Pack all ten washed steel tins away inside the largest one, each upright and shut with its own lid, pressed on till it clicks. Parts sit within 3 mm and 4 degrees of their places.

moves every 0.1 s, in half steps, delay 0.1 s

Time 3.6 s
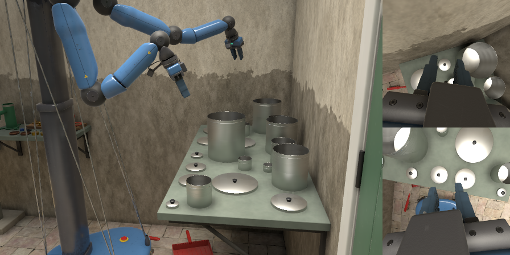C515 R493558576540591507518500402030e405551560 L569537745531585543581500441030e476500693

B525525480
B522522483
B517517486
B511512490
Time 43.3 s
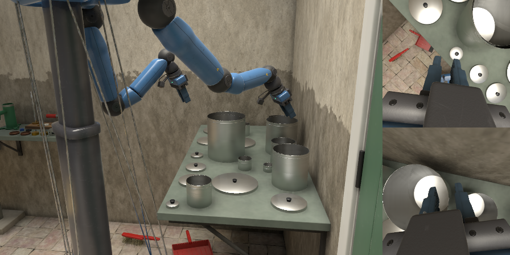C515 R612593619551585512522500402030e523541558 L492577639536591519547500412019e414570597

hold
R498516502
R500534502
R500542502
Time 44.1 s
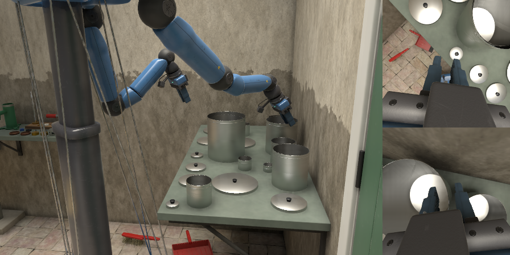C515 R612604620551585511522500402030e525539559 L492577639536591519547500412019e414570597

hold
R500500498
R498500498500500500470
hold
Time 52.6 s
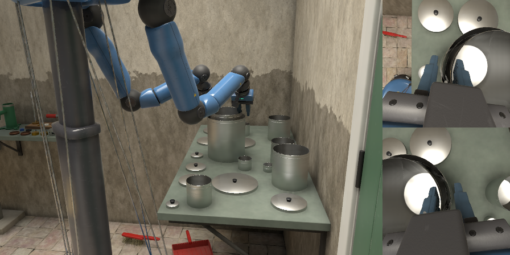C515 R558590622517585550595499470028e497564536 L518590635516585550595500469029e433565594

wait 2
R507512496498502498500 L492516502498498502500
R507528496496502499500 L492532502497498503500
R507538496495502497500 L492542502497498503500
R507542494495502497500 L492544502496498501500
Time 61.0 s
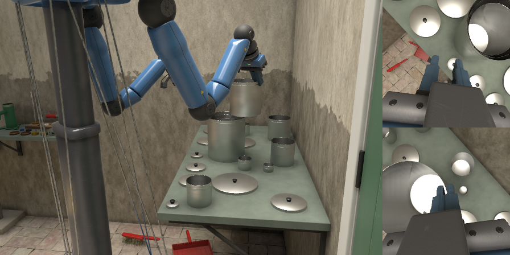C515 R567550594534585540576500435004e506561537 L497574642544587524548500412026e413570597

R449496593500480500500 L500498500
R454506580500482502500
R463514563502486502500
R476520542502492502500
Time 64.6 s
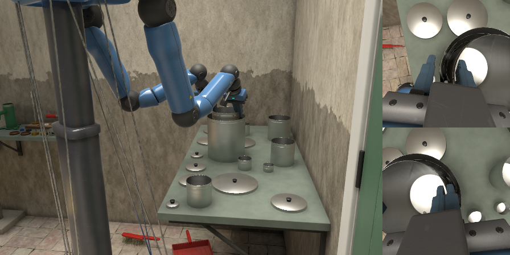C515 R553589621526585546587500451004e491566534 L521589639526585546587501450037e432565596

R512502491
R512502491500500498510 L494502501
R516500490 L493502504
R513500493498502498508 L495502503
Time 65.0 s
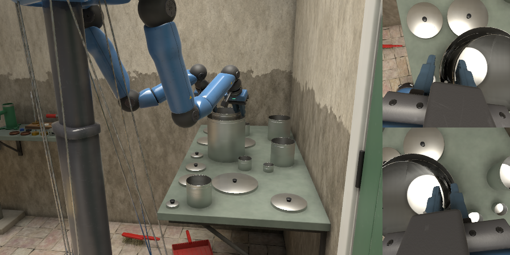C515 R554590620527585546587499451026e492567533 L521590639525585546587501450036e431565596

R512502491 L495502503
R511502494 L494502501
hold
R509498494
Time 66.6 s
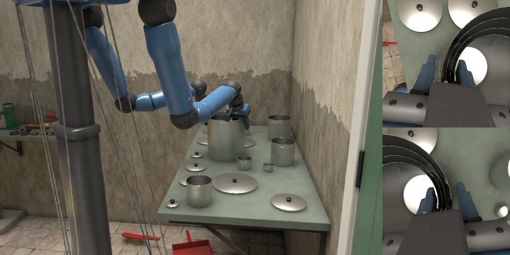C515 R556606618528586544587497451036e490567531 L521607639527586544586499450037e428567596

R503504497 L494506501
R502500498 L496502501
R500500500 L498502500
R498500500 L502502498
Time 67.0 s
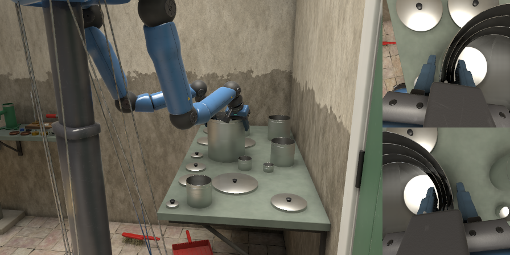C515 R556607619528586544587497451035e490567531 L521608638526586544587499450036e428567595

R496500501 L503502497
R494496501 L503496497500500500500
R494476501 L503476497
R498454500 L502452498
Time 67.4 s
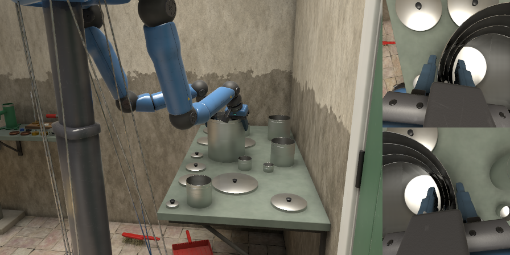C515 R555607619529585543587496450034e490568531 L522608638526586544587500450034e429566595

R500428500 L500424500
R500410500 L500406500
R500408498 L500402500
R502422491500502500496 L497412497500502500496
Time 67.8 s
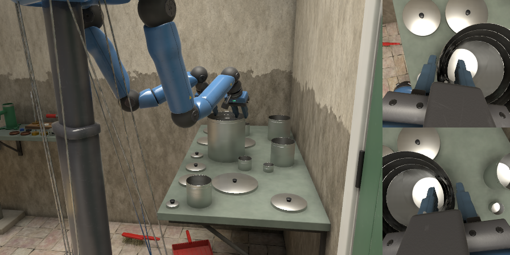C515 R555592619529585543587496450034e491567533 L522593638526586544587499450034e432565596

R507454476504506499500 L495440485500510502500
R511488459505512497500 L490474472498520502500
R515522439507518496500 L483502461498528502500
R516546425509522496500 L479520451498534502500
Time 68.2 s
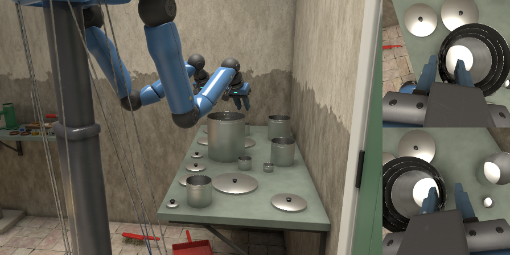C515 R557582612533584544583496444030e492567532 L520579634530586541581500441030e433565596

R517556418511526495500 L478526447498536500500
R519558418513526493500 L479528449496536501500
R519558418511524494500 L479530451497536503500
R518554424509522494500 L479532451498536502500
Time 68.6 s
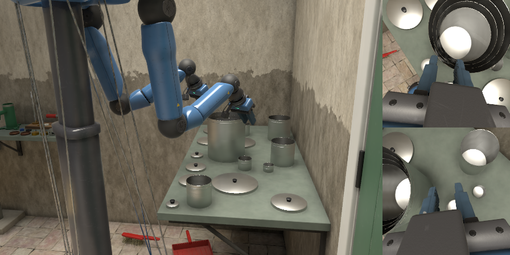C515 R560593596543579544573499431030e481571518 L516585624538587531564500424030e423568593

R515542439507518494500 L479536451498534502500
R509530459505512495500 L480546455498530502500
R504514479 L486566466498524502500
R501504494500502498500 L491582477498516502500
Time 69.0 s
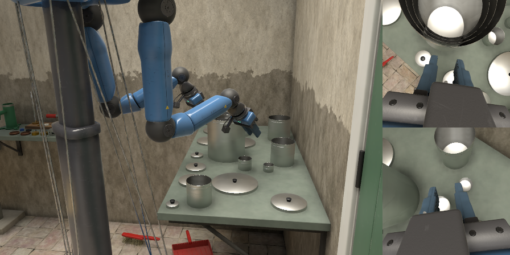C515 R563603582552575542563501422030e472571509 L511595612543588519541500409030e413570591

L494572489500508500500
L497552497500504500500
L500526500
hold
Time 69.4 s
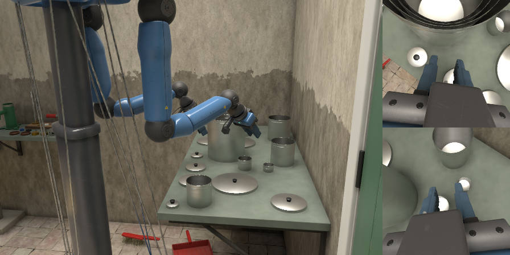C515 R564603582553574542562500422030e471571509 L510609610543589516535500406030e407571590

hold
hold
B499500495
B498501486
L500500498 B496502475
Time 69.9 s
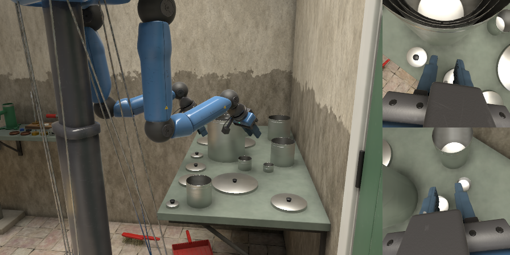C515 R564603582553574541562500421030e471571508 L510609610543589516535500406030e407571590

B494503466
B492504457
B491505448
B490506441
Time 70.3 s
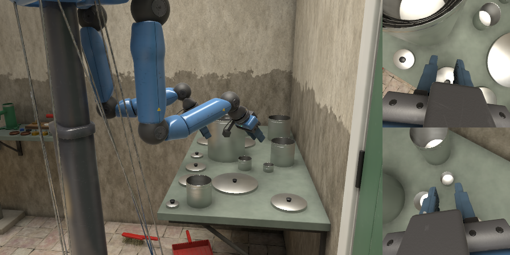C515 R565603566557574536554500416030e465571503 L515609599544589511525500403030e410571591

B489507435
B488507429
B488507425
B487507423
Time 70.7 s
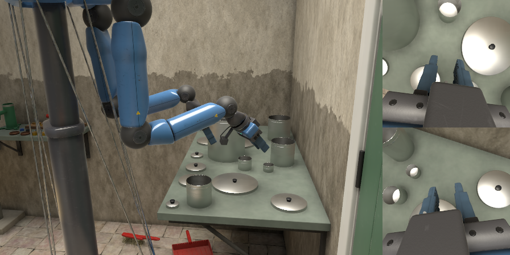C515 R563603537563574524536500407030e452571494 L520609579546589502505500400030e415571591

B487508422
B487508422
B487508423
B487507426
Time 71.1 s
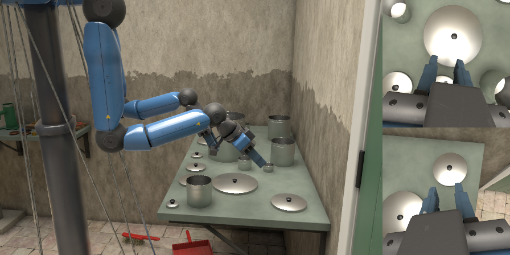C515 R552603502566574509513500401030e435571487 L520609553545589492482500402030e422571590

B488507430
B490506435
B491505441
B491504449
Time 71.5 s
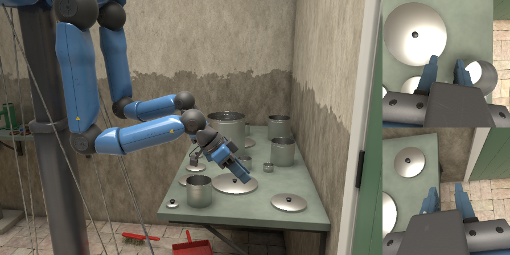C515 R535603474567574494491500400030e418571484 L516609531542589482461500408030e428571588

B492504458
B494503466
B496502476
B498501487
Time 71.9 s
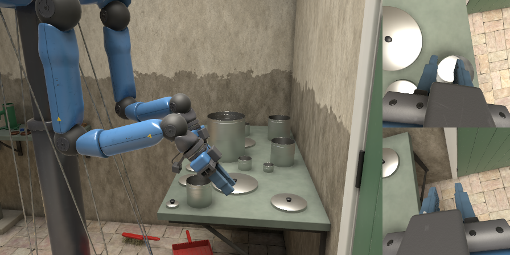C515 R522603458565574485478500403030e407571485 L510609517540589476449500414030e431571586

hold
hold
hold
hold
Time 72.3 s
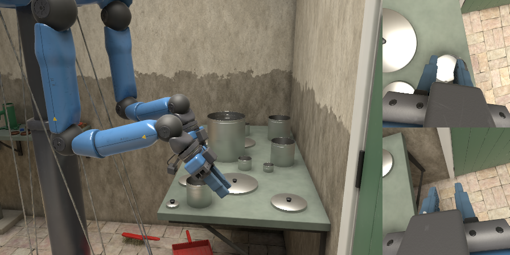C515 R520603456565574483475500403030e405571485 L510609515539589476447500415030e431571585

hold
L489500498500508500500
L478502495500518502500
L467504491500528502500
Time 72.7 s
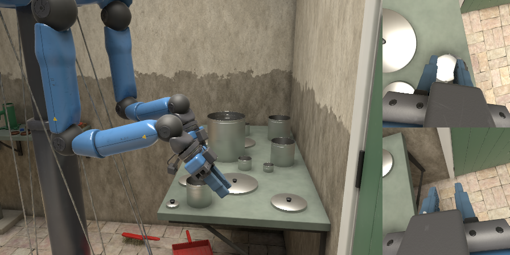C515 R520603456565574483475500403030e405571485 L509609515538589475445500417030e431571586

L459504491502534502500
L455504489502536502500
L455504489500536502500
L455504489500538502500
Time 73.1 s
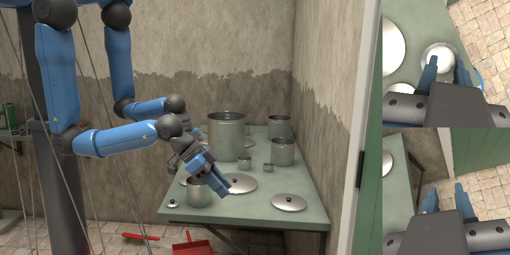C515 R520603456565574483475500403030e405571485 L500610513530590468426500432030e428571589

L453506490502538502500
L453504490502538502500
L455504489502538502500
L455508491502536502500
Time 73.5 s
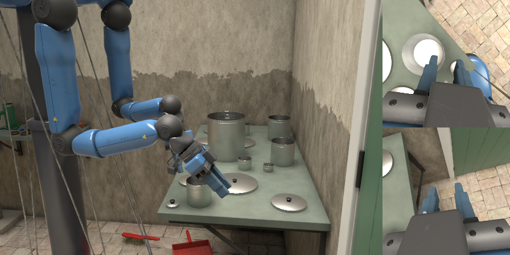C515 R520603456565574483475500403030e405571485 L491611511521590462412500453030e426571591

L455516491502536502500
L461538492502532502500
L470558494500524502500
L483558498500514500500
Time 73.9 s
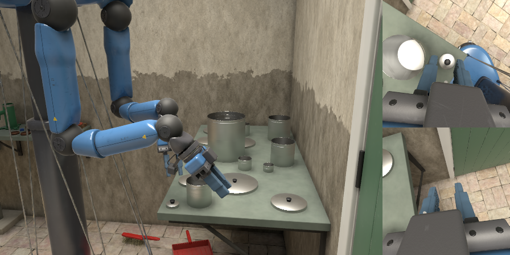C515 R520603456565574483475500403030e405571485 L481614509509591460402500479030e424571593

L494548499
L498528500
hold
hold
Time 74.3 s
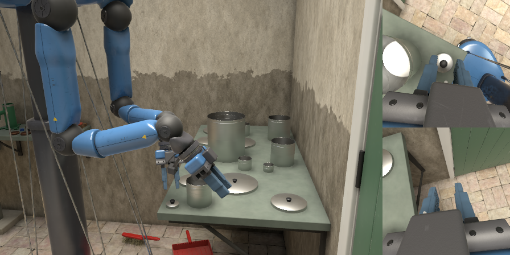C515 R520603456565574483475500403030e405571485 L478626508505591460401500488030e424571593

hold
L500516500
L502532498
L502542498
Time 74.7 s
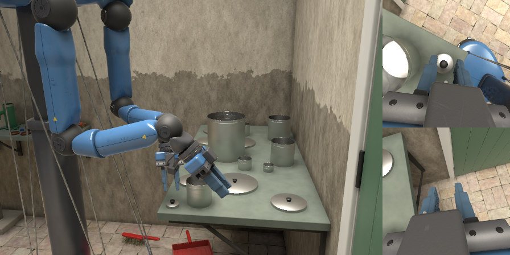C515 R520603456565574483475500403030e405571485 L478629508505591460401500488030e424571593

L502544500
L500538500
L500528500
L500514500
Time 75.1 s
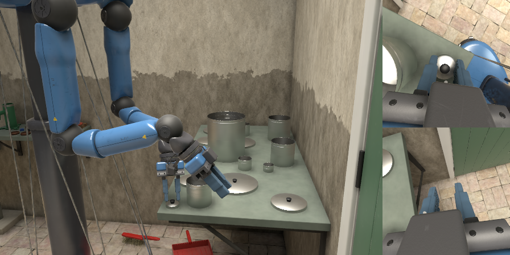C515 R520603456565574483475500403030e405571485 L478638508505591460401500488030e425571592

hold
hold
L500500500500500500470
hold
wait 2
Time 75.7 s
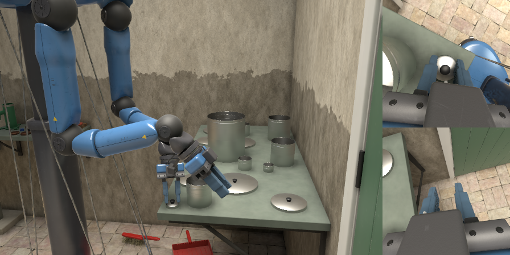C515 R520603456565574483475500403030e405571485 L478639508505591460401500488030e425571592

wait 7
L500500500
hold
hold
L500478500
L502452500
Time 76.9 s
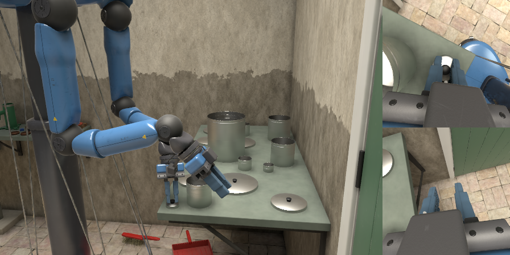C515 R520603456565574483475500403030e405571485 L479639508505591460401500488016e425571592

L505426503
L510410508500496500500
L522406516500492502500
L536410525500488502500
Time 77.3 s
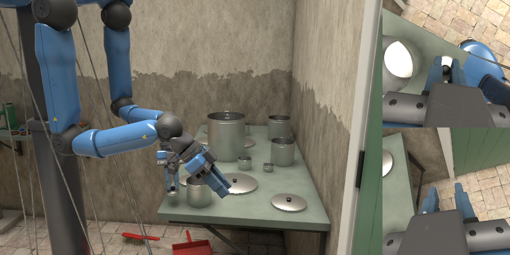C515 R520603456565574483475500403030e405571485 L480624509506591459401501486016e424571593

L555426537500480500500
L572448548500474500500
L582476556500470500500
L587498559502468500500
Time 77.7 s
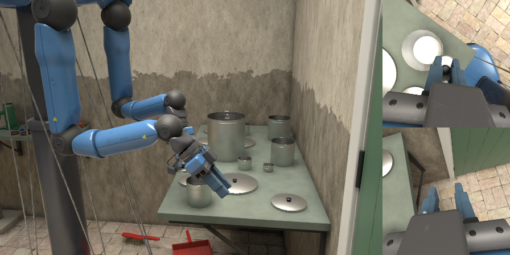C515 R520603456565574483475500403030e405571485 L491608517511591460404500473016e426571591

L589508560502468500500
L589512562502468500500
L589514562500468498500
L589514562500468498500
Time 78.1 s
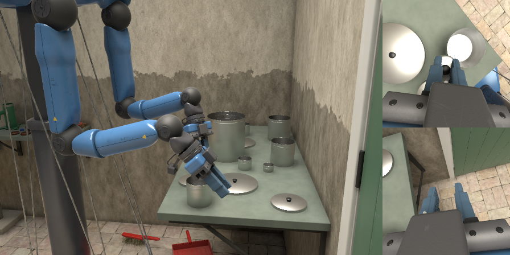C515 R520603456565574483475500403030e405571485 L508608528518591464411499454016e430571588

L589514562502468500500
L587514563502468500500
L587514563502468500500
L587514563500468500500
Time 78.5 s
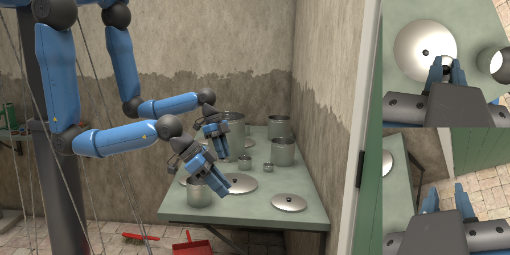C515 R520603456565574483475500403030e405571485 L530612543527591470427500432016e439570586

L587512563500468498500
L587512563502468498500
L587514563502468500500
L587514563500468500500
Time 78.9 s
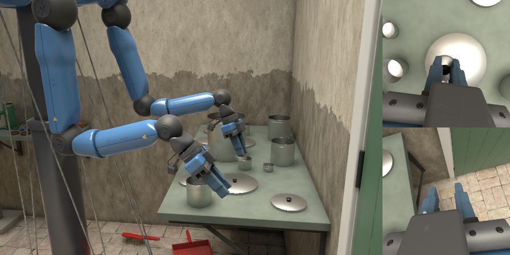C515 R520603456565574483475500403030e405571485 L549615557534591478445500416016e451568585

L587514563500468500500
L585518563502468500500
L581526560502470500500
L573534554500474498500
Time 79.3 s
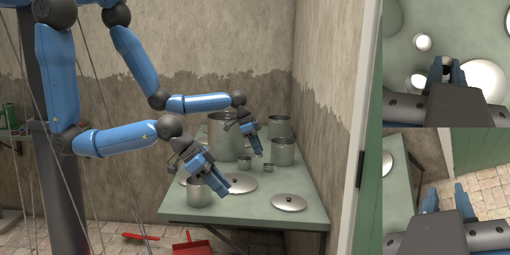C515 R520603456565574483475500403030e405571485 L566618568537592485464499407016e466562586

L551536536500482498500
L527534519502490500500
L508522508
L500506502500498498500
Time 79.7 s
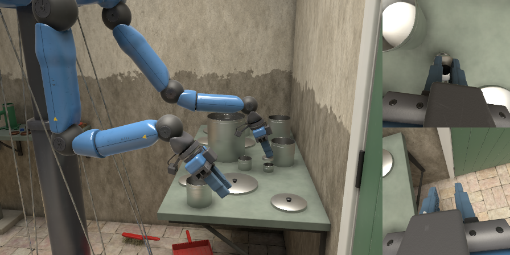C515 R520603456565574483475500403030e405571485 L579626578539592492480500402016e478555587

hold
hold
L502512500
L504526499500500502500
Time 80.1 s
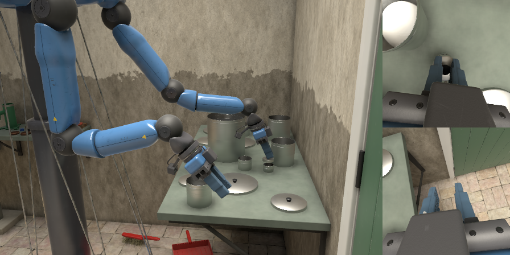C515 R520603456565574483475500403030e405571485 L579627579540591492481500402016e478555587

L502526500
L502518500
L500516500
L498516500
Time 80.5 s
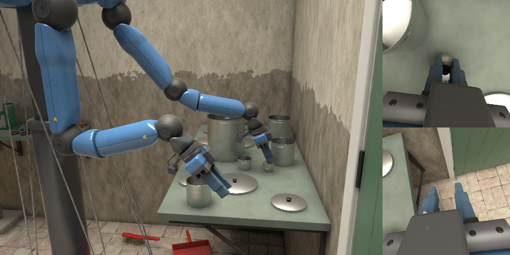C515 R520603456565574483475500403030e405571485 L580632579539592492481500402016e481553587

L498516500
L498522498
hold
L498520500
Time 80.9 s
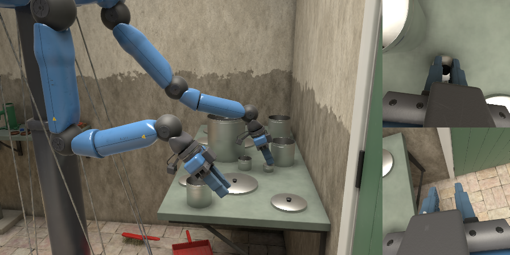C515 R520603456565574483475500403030e405571485 L580634579540591492481500402016e483552587

hold
hold
L498500500
L496474501
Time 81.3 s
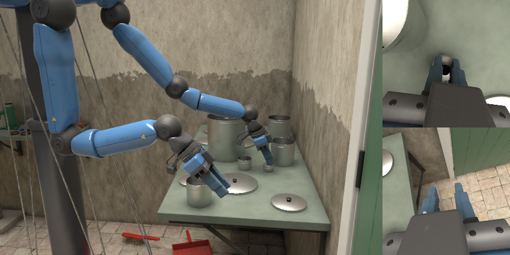C515 R519603456565574483475500403030e405571485 L580634578540591492481500402016e483551587

L495438503500496500500
L485418505500492500500
L465434510500486500500
L452456515500478500500
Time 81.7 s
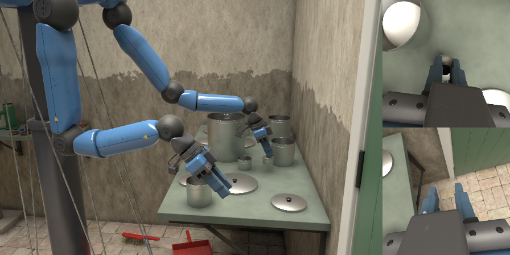C515 R521603456565574483475500403030e405571485 L579623579540592494484500401016e476556587

L441474521500472500500
L434480525500466500500
L434486525500466500500
L439488521500470500500
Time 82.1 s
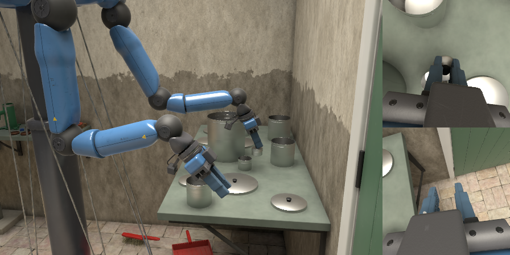C515 R520603456565574483475500403030e405571485 L566616583541591501504500400016e463564588

L452500517500478500500
L470512511500486500500
L487512505500492500500
hold
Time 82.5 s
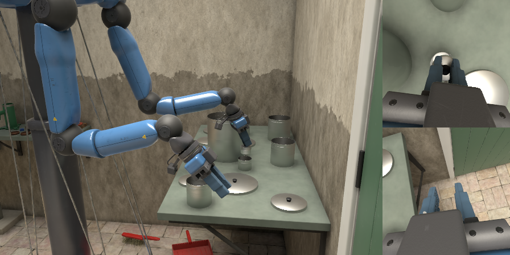C515 R520603456565574483475500403030e405571485 L556616587540591508521499402016e453567588

L500500500500500502500
hold
hold
L500512500502500498500
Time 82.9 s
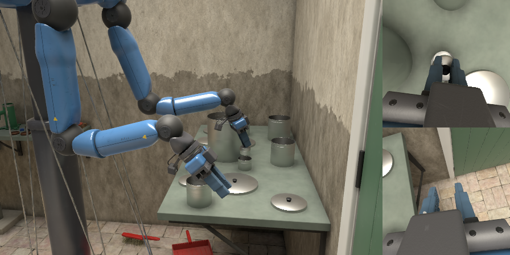C515 R520603456565574483475500403030e405571485 L556616587539592509522500403016e453567588

L500526500
L500536500
L500540502
L500542502
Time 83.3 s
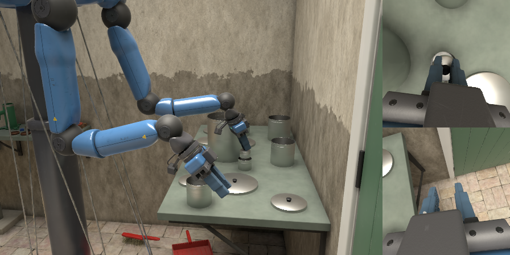C515 R520603456565574483475500403030e405571485 L556621587540591510522500403016e453567588

L498538500
L498530500
L500522500
L500518500
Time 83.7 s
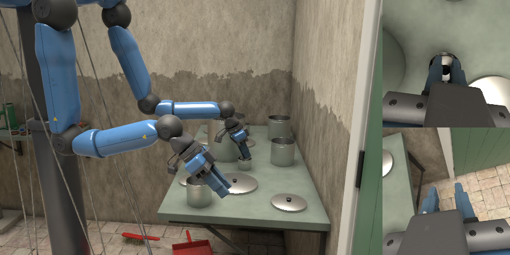C515 R520603456565574483475500403030e405571485 L556630587540591510522500403016e453567588

L500514500
L500508500
hold
hold
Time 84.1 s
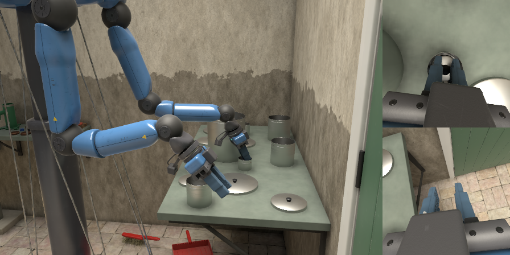C515 R520603456565574483475500403030e405571485 L556632587541591510522500403016e454567588

L498502500500500500510
L500502500500500500504
L500490500
L498468500
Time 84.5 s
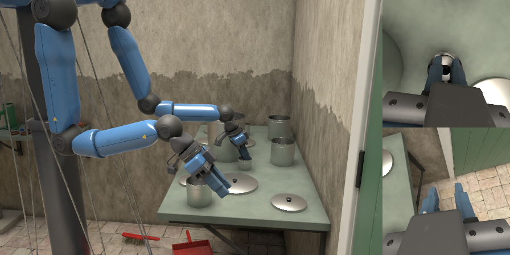C515 R520603456565574483475500403030e405571485 L556632587541591510522500403016e453567588

L492440502500502500504
L481416506500506500500
L463410510500514502500
L444414514500520502500
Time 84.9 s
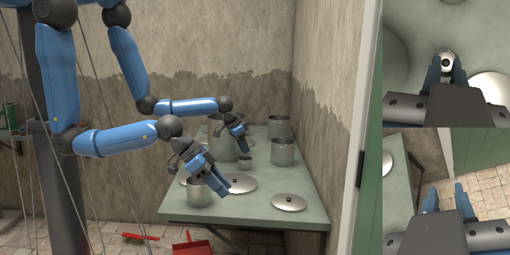C515 R520603456565574483475500403030e405571485 L555623588541591509521500402020e450568589

L428426516500524500500
L415438514500528500500
L409446514500530502500
L405452517500532502500
